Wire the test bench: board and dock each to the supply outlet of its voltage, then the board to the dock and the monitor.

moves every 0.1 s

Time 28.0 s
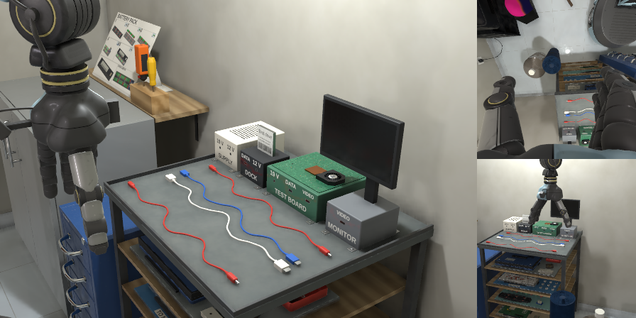C524 R443598424500600500455500589152t500408676i530590678m500590678r470590678e357460458

hold
Ri500503499r500503499
Ri500513494r500513494
Ri500520490r500520490
Ri500528483r500528483
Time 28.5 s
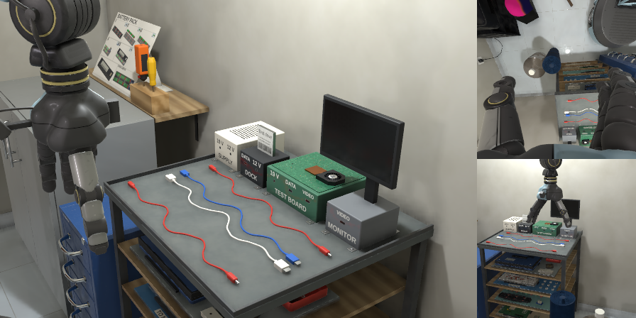C524 R443598424500600500455500589152t500408676i530602673m500590678r470602673e357460458

Ri500522485r500522485
Ri500512491r500512491
Ri500506495r500506495
Ri500503497r500503497
hold
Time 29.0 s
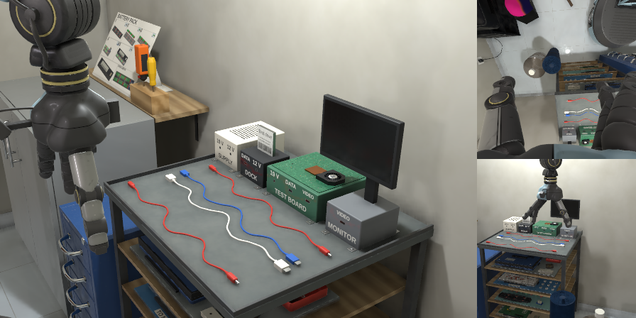C524 R443598424500600500455500589152t500407676i530623659m500590678r470623659e357460458

R499500505500501500500t500504500m500497500
R497501511500503500500t500507500m500493500
R494503524500506500500t500510500m500490500
R490506537500509500500t500510499m500490499
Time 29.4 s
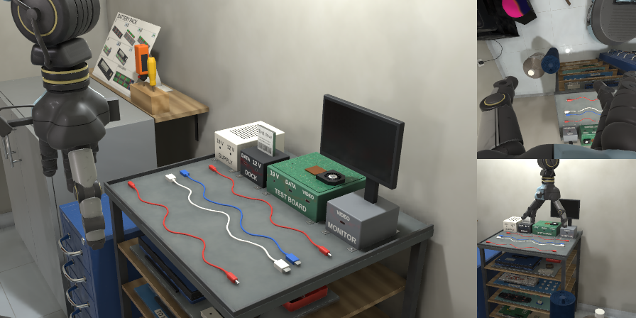C524 R442599430500600500459500591145t500414676i530621660m500583679r470621660e357458461

R487507548500512500500t500510499m500490499
R485508556500515500500t500508500m500490500
R484508560500516500500t500507500m500490500
R484509562501515500500t500506500m500489500
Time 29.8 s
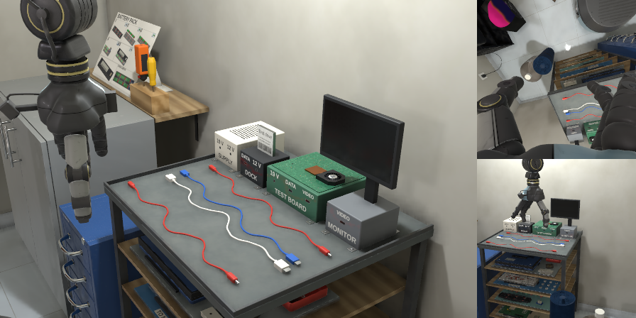C524 R436602453500600500480501598122t500425676i530621660m500570678r470621660e360448473

R483509561501515500500t500507500m500489500
R483509560500516500500t500507500m500489500
R485508557500515500500t500508500m500489500
R487507551501513501500t500508500m500488500
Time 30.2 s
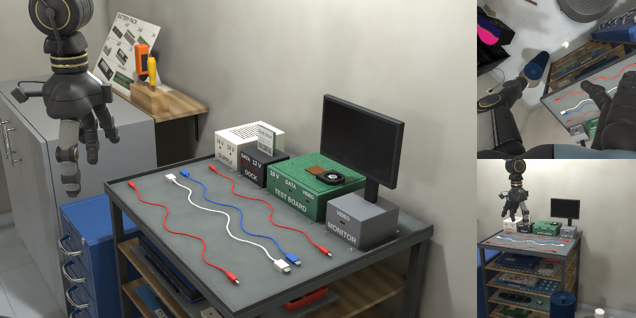C524 R429606478501600499503501600101t500432676i530621660m500557678r470621660e365441489

R490505538501510501500t500509499m500488497
R493504525501506500500t500509500m500488492
R496502514501503500500t500509500m500489488
Rt500509500m500490485
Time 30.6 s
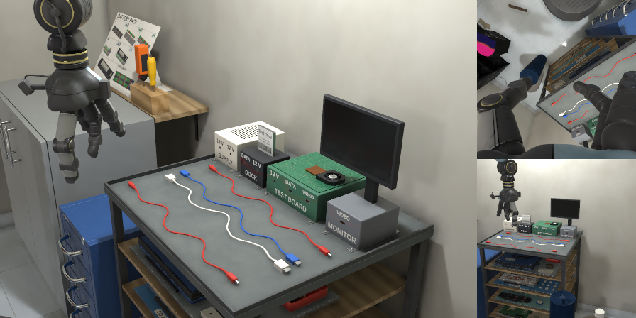C524 R426608490500600500514500599078t500441676i530621660m500542673r470621660e368438496

R500500500t500509500m500490490
Rt500510496m500490495
Rt500511491m500490499
Rt500511486m500490499
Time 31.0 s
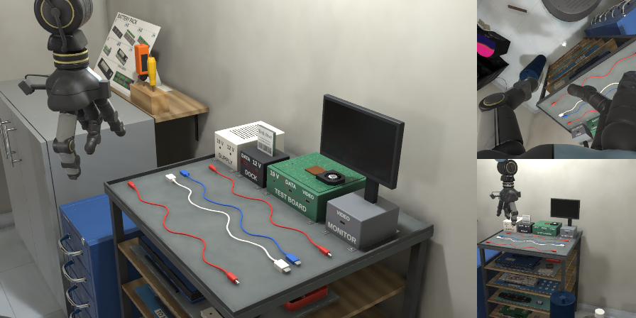C524 R425608491500600500514500599051t500454673i530621660m500528661r470621660e368439496

Rt500510485m500489499
R501500501t500510490m500495500
Rt500508495m500495500 B500500499
R500500501t500507499 B500500498
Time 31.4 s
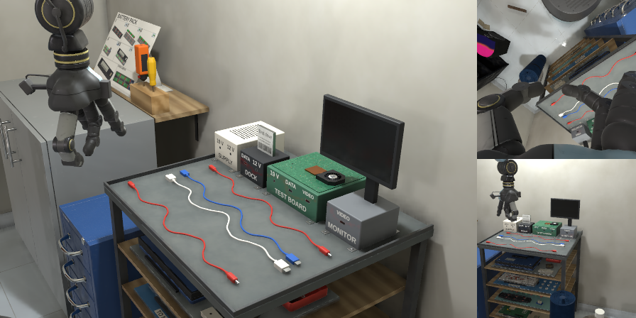C524 R426608491500600500514500599029t500467658i530621660m500519660r470621660e368439496

Rt500506500m500498500 B500500497
R500500501500499500500t500505501 B500500497
R501500502t500506500 B500500496
R501500503t500506500 B500500496
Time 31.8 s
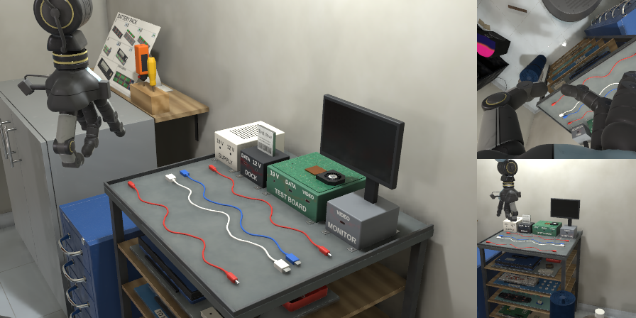C524 R425608490500600500514500599021t500473658i530621660m500517660r470621660e368439495

R501500503t500506500 B500500495
R501500504500499500500t500505500 B500500495
R501500505t500501499m500497499 B500500494
R502500505500499500500t500503498i500501499m500493497r500501499 B500500494
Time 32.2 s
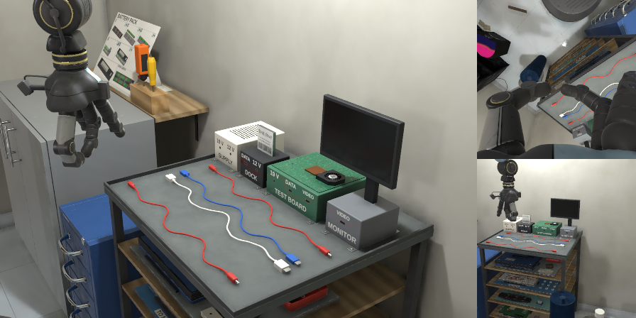C524 R425608490500600500515500599015t500479658i530621660m500517660r470621660e367439495

R502499505500499500500t500502500i500504497m500501500r500504497 B500500493
R502499506500498500500i500505496m500503501r500505496 B500500492
R502500506i500504496r500504496 B500500492
R502500507500499500500 B500500492
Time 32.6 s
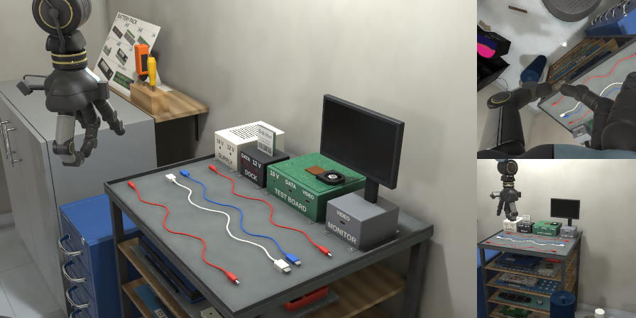C524 R425608489500600500515500599013t500480658i530624657m500517660r470624657e367439495

R502500508500498500500i500501499r500501499 B500500491
R503500508i500504496r500504496 B500500490
R503500508500498500500i500504496r500504496 B500500489
R503500508500498500500 B500500489
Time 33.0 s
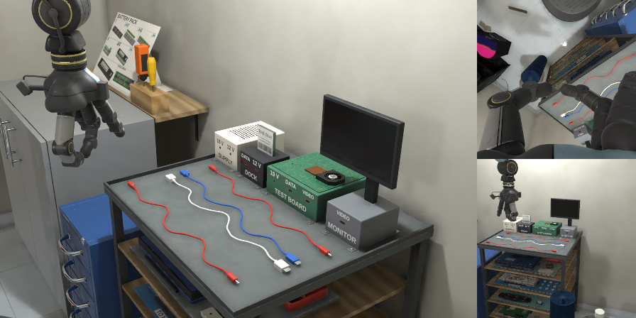C524 R425608489500600500516500599013t500481658i530622659m500517660r470622659e367439494

R503500509500498500500 B500500489
R503500510500498500500i500503497r500503497 B500500489
R504500511500498500500i500503497r500503497 B500500488
R504500511500498500500 B500500487
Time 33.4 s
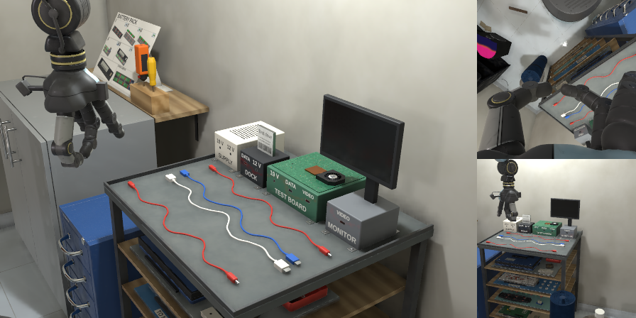C524 R425608489500600500516500599013t500481658i530621660m500517660r470621660e367438494

R504500511500497500500 B500500486
R504500511500497500500i500503497r500503497 B500500486
R504500512500497500500 B500500486
R504500513501497500500 B500500485
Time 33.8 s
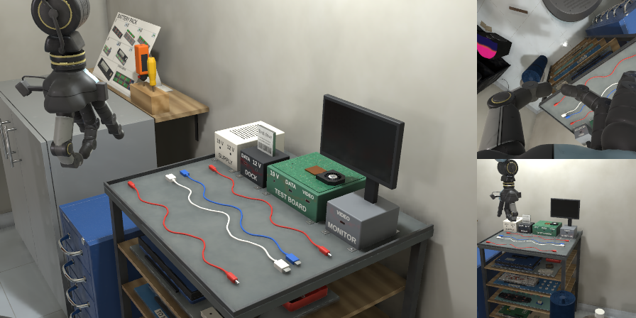C524 R425608488500600499516501599013t500481658i530621661m500517660r470620661e367438493

R504499513501497500500i500503497r500503497 B500500485
R505500513500497500500 B500500484
R505500514500497500500 B500500484
R505500514500497500500i500503497r500503497 B500500483
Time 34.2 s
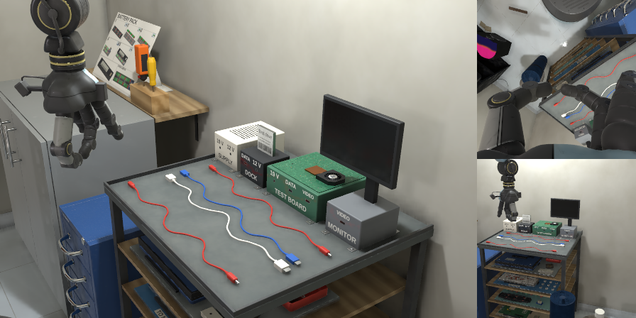C524 R425608488500600500516500599013t500481658i530619662m500517660r470619662e367438492

R505500514500497500500 B500500483
R506500515500497500500i500503497r500506495 B500500483
R506500516500497500500i500503497r500507494e503501503 B500500482
R506500516500496500500r500507493e503500502 B500500481
